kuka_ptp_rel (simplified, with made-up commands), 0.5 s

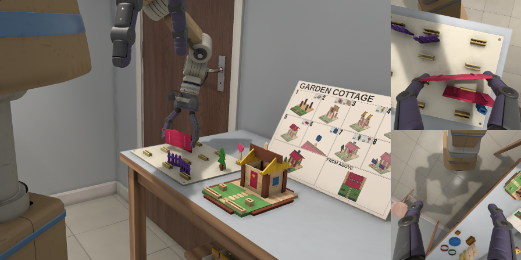R joints 130 -1 -108 93 -69 39 95, 346 -50 386, 0 0 -100, 0 100 0, 126, tips 0 -74 146, 0 74 147. L joints 30 81 -88 51 -49 39 45, 91 646 49, -11 -29 -95, -94 35 -1, 108, tips 0 64 146, 0 -61 147. Torso joints 626. Base. Camera 535 -445 417, -32 91 -28, 94 34 3

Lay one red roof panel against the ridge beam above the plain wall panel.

R: PTP_REL {A1 -0.01, A2 -0.17, A3 -0.07, A4 -0.24, A5 -0.01, A6 0.09, A7 -0.09}
L: PTP_REL {A1 3.63, A2 10.04, A3 12.13, A4 37.52, A5 1.67, A6 -34.01, A7 18.53}
L: GRIP(93.6)
